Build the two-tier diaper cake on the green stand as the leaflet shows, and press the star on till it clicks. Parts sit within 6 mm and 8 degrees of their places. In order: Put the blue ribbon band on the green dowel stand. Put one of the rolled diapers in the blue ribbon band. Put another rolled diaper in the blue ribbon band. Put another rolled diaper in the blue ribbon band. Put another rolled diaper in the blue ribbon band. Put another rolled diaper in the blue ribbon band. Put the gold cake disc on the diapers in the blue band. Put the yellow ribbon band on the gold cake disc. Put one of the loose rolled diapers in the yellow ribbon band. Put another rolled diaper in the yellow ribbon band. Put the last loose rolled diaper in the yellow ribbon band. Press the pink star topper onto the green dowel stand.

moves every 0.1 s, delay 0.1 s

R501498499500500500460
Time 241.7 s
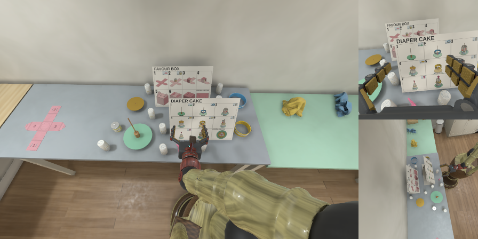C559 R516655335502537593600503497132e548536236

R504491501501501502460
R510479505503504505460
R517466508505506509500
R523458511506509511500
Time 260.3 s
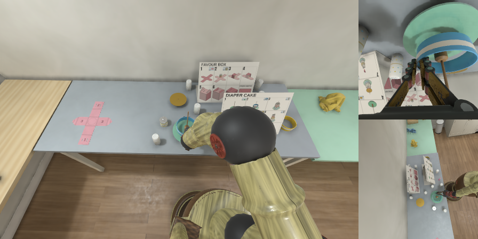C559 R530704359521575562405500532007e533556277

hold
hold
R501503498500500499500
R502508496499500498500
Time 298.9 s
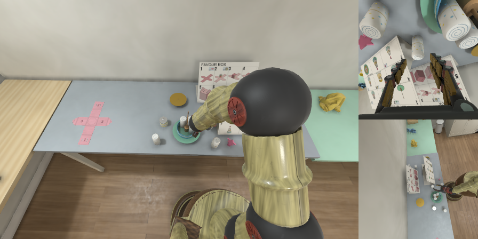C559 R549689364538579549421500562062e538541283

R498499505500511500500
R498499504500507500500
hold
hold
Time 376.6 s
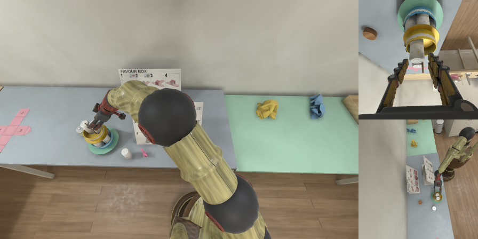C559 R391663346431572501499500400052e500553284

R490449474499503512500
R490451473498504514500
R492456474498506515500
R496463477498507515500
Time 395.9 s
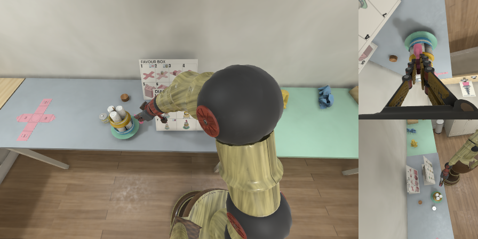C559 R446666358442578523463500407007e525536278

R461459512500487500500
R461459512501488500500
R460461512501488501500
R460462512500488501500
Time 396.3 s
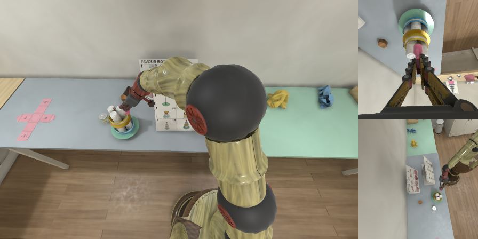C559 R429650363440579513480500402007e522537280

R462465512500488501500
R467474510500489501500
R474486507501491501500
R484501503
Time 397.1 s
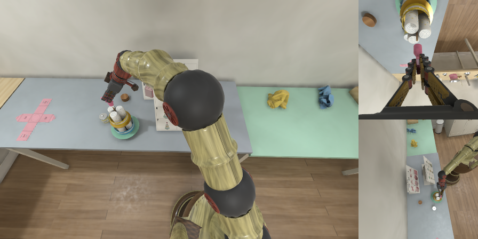C559 R411642369438578500500500400007e512547289

hold
R500499498
R500501499
R500503499
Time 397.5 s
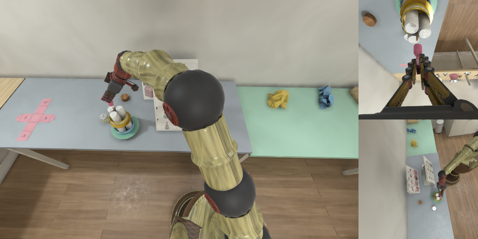C559 R410642369438578500500500400007e512547289

R501504499
R501504498
R501504498
R500504498
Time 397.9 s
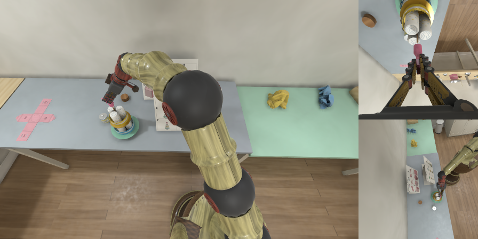C559 R410644369438578500500500400007e512548289

R500504498
R500504499
R501504499
R501504499
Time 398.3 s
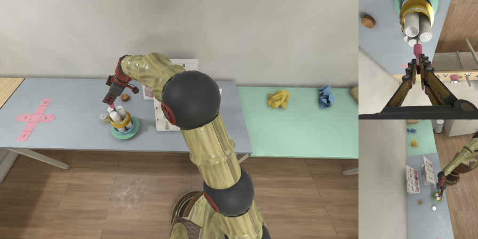C559 R410647369438578500500500400007e511549290

R501504498
R501504498
R501504498
R501504498
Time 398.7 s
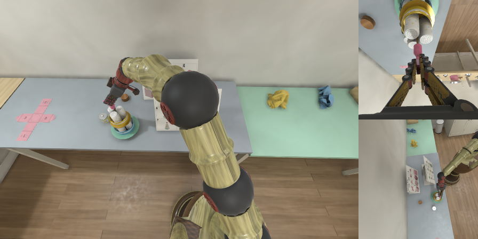C559 R410649369438578500500500400007e510549291

R501504498
R501503498
R501503498
R501504499
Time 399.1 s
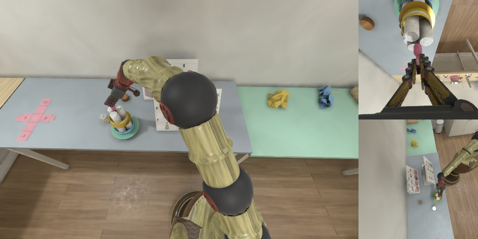C559 R410652369438578500500500400007e510550291

R501504499
R501504499
R501504498
hold
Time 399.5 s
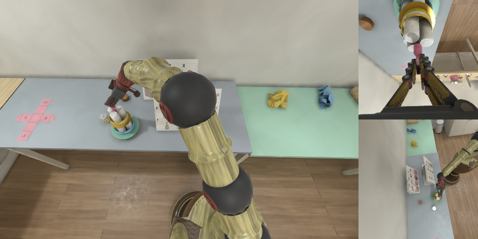C559 R410653370437578500500500400007e509551293

hold
R501502498
R501500498
R501498498
R501497498
R501496498
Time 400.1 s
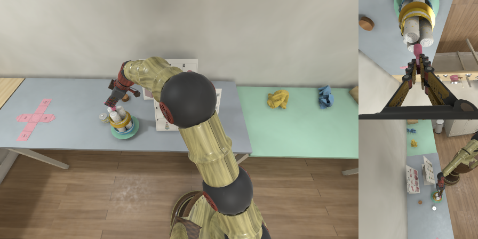C559 R410653369437578500500500400007e510551292

hold
hold
R501496498501500499517
hold
hold
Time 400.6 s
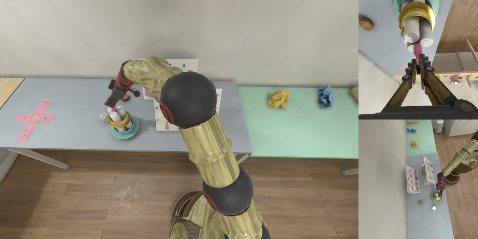C559 R410652369437578500500500400007e510550291

hold
hold
hold
hold
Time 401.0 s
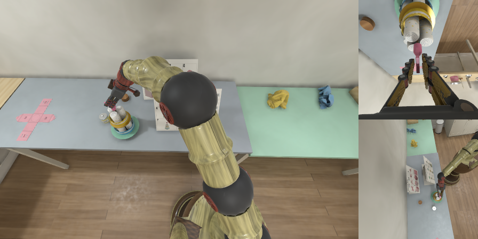C559 R410652369438578500500500400024e510550292

hold
R505494498500500500540
R511486498500500500540
R519475498500500501540
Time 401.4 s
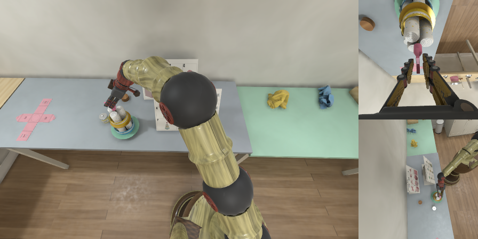C559 R411652369438579500500500400024e510550291

R525466498500500500540
R529460497500500500540
R530458498500500500540
R528461498500499500540
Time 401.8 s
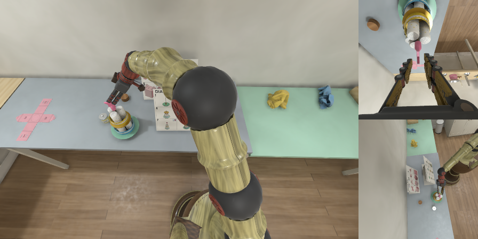C559 R420639369437578501499500400035e517543287

R524465498499499499540
R519472498499500499540
R514479498500500499539
R509486498
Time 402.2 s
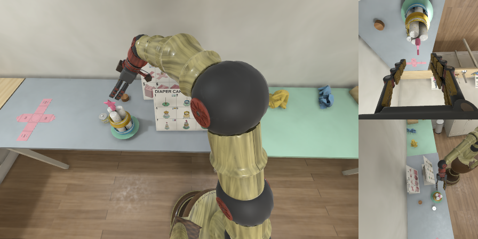C559 R429625369437578500500500400070e524537282

hold
R502497498
hold
hold
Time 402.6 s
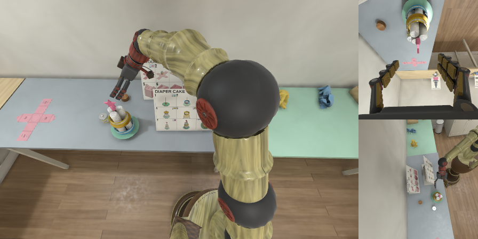C559 R431622369438578500500500400100e525536281

hold
hold
hold
hold
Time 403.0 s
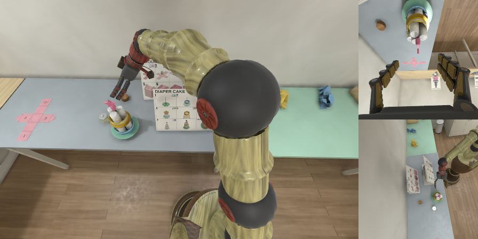C559 R432622369438578500500500400100e526536281

hold
hold
hold
hold
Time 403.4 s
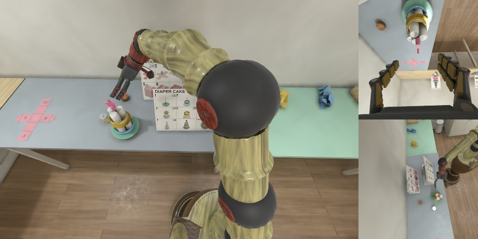C559 R432622369438578500500500400100e526536281

done
